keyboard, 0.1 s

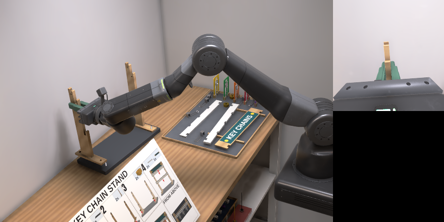R -397 835 1500, -81 0 59, 59 0 81, 12. Base. Camera 1107, -4 51 86, 100 8 0

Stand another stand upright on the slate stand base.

> d4 f1 w4 x12
